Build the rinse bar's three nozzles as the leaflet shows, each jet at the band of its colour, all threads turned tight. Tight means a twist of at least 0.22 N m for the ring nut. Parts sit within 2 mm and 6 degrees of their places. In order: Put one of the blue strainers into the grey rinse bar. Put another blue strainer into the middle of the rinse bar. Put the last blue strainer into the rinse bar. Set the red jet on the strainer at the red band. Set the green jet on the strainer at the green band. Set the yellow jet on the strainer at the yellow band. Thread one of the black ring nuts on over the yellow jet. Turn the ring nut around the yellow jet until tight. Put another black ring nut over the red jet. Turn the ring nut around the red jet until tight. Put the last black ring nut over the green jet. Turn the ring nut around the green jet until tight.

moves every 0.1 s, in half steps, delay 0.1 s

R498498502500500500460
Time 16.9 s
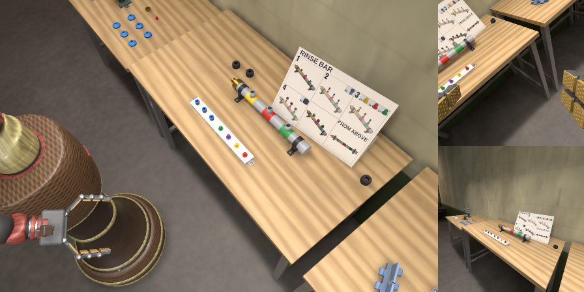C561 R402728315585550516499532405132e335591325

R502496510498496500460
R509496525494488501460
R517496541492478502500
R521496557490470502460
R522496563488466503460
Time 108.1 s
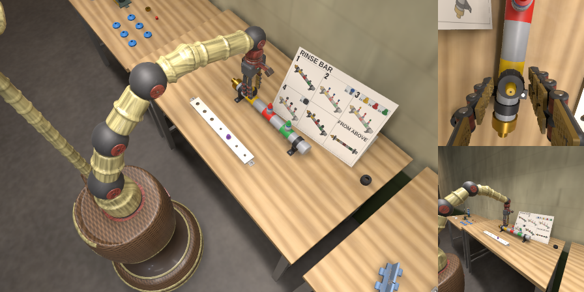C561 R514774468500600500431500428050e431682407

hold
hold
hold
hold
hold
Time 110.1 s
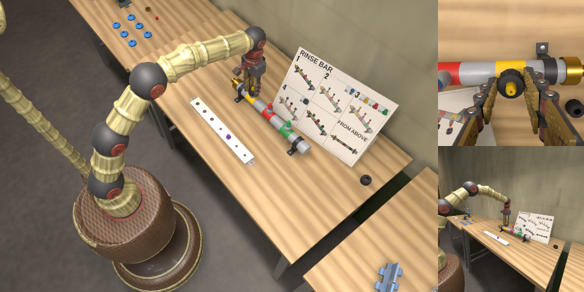C561 R514774468500600500447500585036e431682407

R499496496500610500500
R499496496500610500500
R499496496500610500500
R499496496500610500500
R499496496500608500500
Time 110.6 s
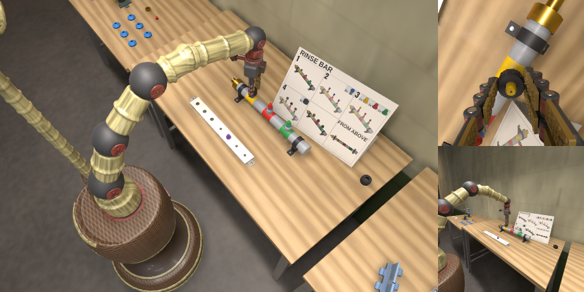C561 R514774468500600500552500585036e431682407

R499496496500608500500
R499496496500610500500
R499496496500610500500
R499496496500610500500
R499496496500610500500
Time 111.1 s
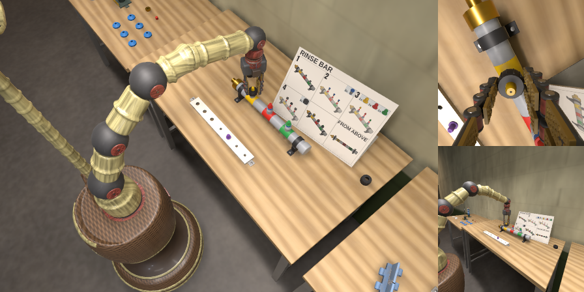C561 R514774468500600500600500502036e431682407

R499496496500604500500
R499496496500568500500
R500496498500530500500
hold
hold
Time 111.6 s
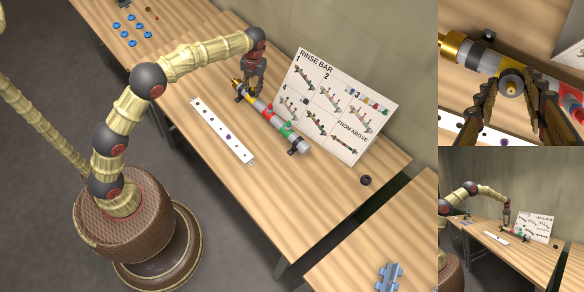C561 R514774468500600500590500456036e431682407

R500496498500504500513
hold
hold
hold
hold
hold
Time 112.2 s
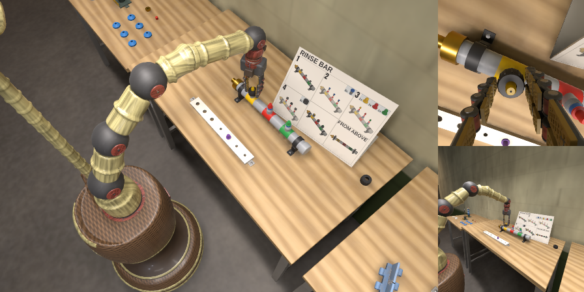C561 R514774468500600500589500455048e431682407

R500492498502500500507
R500472498
R498450500500498500500
R499442523500484500500
R497450552500470500500
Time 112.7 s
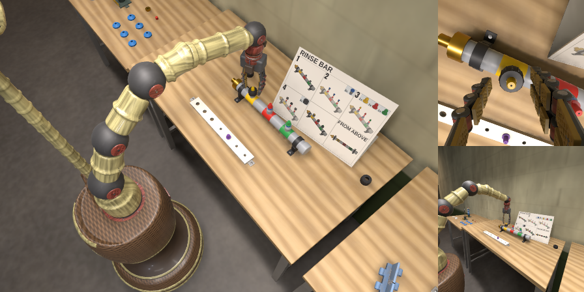C561 R514768469500600500590500456055e431681406

R497480580500462500500
R499508598500460500500
R498532603500460500500
R496546597500460500500
R496556587502460500500
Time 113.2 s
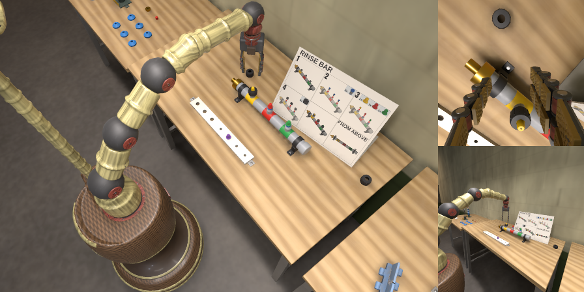C561 R514768492500600499599500489055e436691420

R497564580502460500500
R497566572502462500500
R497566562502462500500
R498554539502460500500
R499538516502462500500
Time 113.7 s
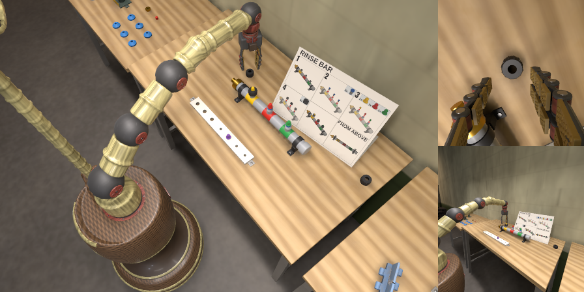C561 R514786513500600499596500529055e441712436

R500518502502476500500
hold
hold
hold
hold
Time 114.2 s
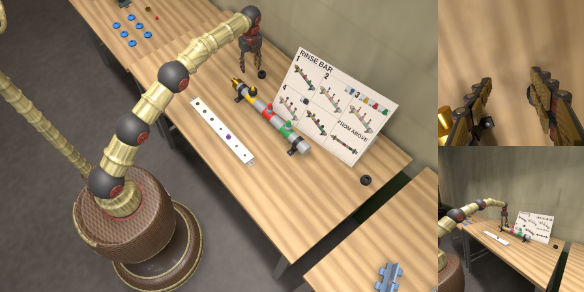C561 R514789514500600500592500539055e442713437

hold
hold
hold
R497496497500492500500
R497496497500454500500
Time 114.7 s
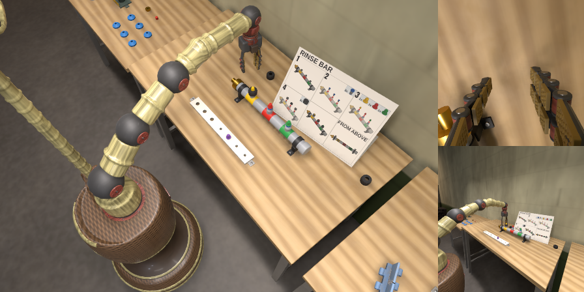C561 R514789514500600500592500539055e442713437

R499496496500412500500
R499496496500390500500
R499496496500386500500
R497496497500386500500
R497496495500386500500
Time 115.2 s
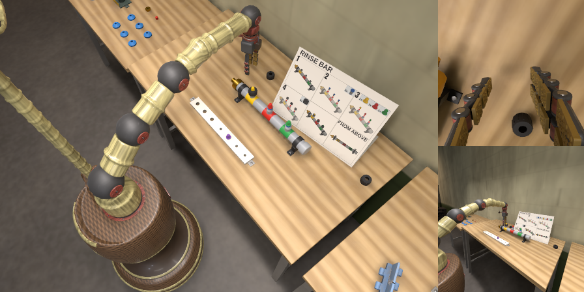C561 R514789514500600500522500598055e442713437

R499496494500386500500
R501496496502394500500
R511496494505426495500
R524496489510460490500
R539492483515480483500
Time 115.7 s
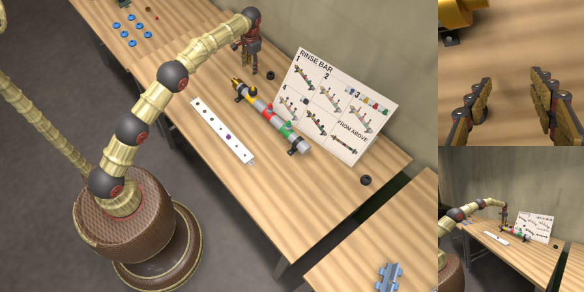C561 R517789513503600504447499585055e441710434

R549492479518486478500
R555492478519486475500
R557492478521486473500
R555494480519488473500
R547492482515488474500
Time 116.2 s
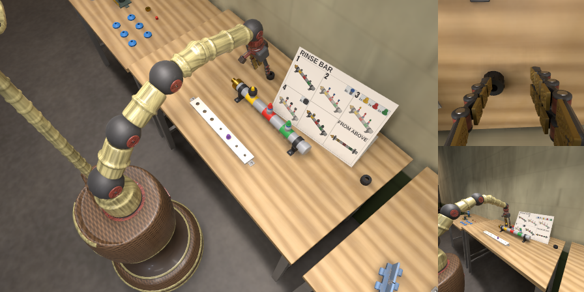C561 R531788508523595521436498577055e438699424

R536494486510492481500
R523494491508498488500
R511496494505502493500
hold
hold
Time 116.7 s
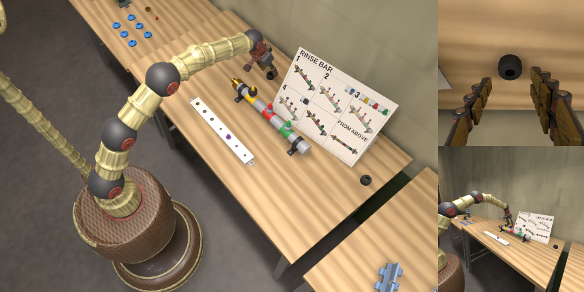C561 R536788507532591528434501575055e437696420

hold
R500516498
R502532498
R501538496
R501526496
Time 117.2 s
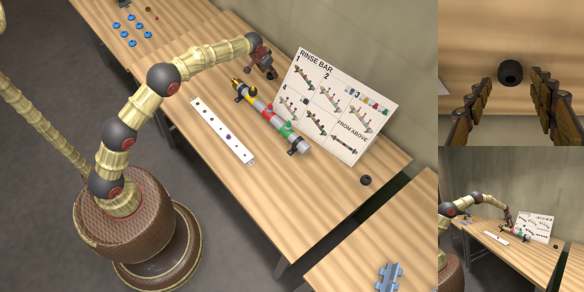C561 R537793507532591527434501575055e438697421

R499512496
hold
hold
R498496498500500500469
hold
hold
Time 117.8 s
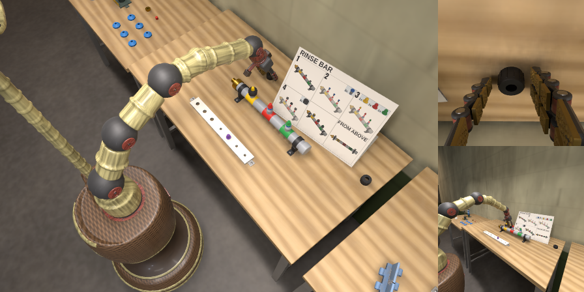C561 R537796506532591527434501575055e439699421

hold
hold
hold
R499496496
hold
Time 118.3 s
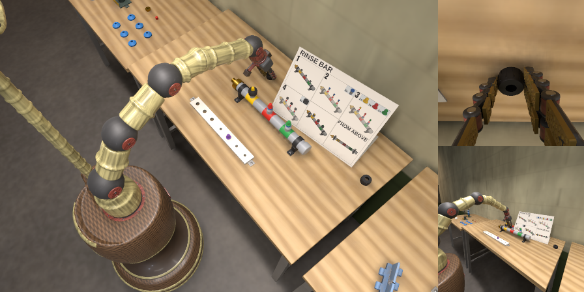C561 R536796507532591527434501575037e439699421

hold
hold
hold
hold
R499472494
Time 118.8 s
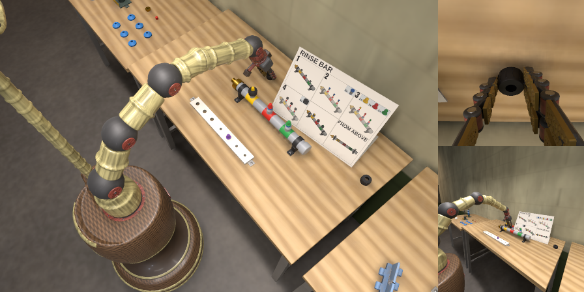C561 R536796506532591527434501575036e439699421

R499446488
R497424466502504500500
R491424441500506502500
R489424423500506502500
R490428414500508502500
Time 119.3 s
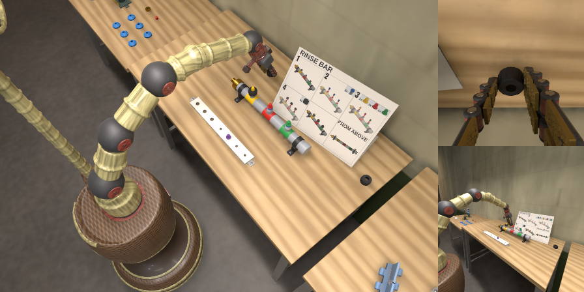C561 R536783500533590527436500577036e435691415

R491432412500510500500
R489432412498510500500
R488436408498510500500
R489442402498510500500
R490454396498512502500
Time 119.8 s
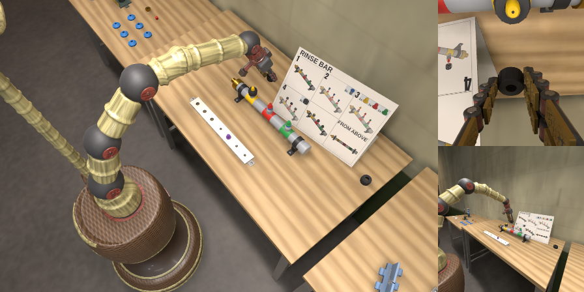C561 R533764475535590525443500582036e423674398

R487466394498512502500
R488480398498512500500
R490488406498512500500
R493494428498510500500
R494498452500508500500
